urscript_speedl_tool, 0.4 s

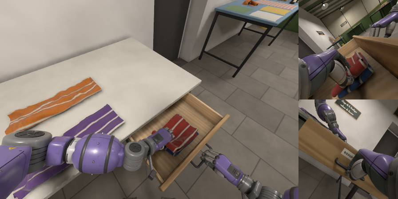R 251 591 110, -40 78 47, -50 -62 60, 0, tips 15 44 122, 17 53 124, 4 52 123, -12 55 122. L 84 566 186, 27 93 23, -71 36 -60, 28, tips 15 -25 124, 21 -69 125, 4 -69 125, -13 -69 122. Base. Head 0 52. Camera 1279, 0 79 62, 100 0 0

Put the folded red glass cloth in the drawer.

speedl(in_tool([0.000, 0.000, 0.000, 0.00, 0.00, 0.00]), a=5) # right
rq_move(255) # right
set_thumb([0.000, 0.000, 0.000]) # right
set_index([0.000, 0.000, 0.000]) # right
set_middle([0.000, 0.000, 0.000]) # right
set_ring([0.000, 0.000, 0.000]) # right
speedl(in_tool([0.001, 0.008, -0.006, -0.11, 0.01, -0.01]), a=5) # left
rq_move(140) # left
set_thumb([0.000, 0.014, 0.000]) # left
set_index([0.000, -0.015, -0.001]) # left
set_middle([0.000, -0.014, 0.000]) # left
set_ring([0.000, -0.016, 0.000]) # left
set_base([0.000, 0.000, 0.000])
set_head([0.00, 0.00])
